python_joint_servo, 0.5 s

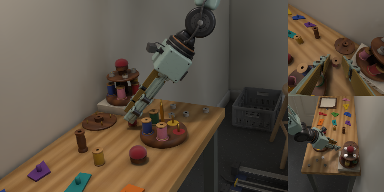R joints 41 60 101 -151 23 -14, 736 -695 49, 35 -55 -76, -84 -54 0, 48. Torso joints 160. Camera 1490 -179 487, -78 -48 -39, -49 87 -9
arm.servo_j([0.713, 1.043, 1.771, -2.644, 0.407, -0.241])
arm.gripper.move(0.048)
torso.move(0.160)

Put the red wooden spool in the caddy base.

arm.servo_j([0.713, 1.046, 1.770, -2.646, 0.409, -0.239])
arm.gripper.move(0.022)
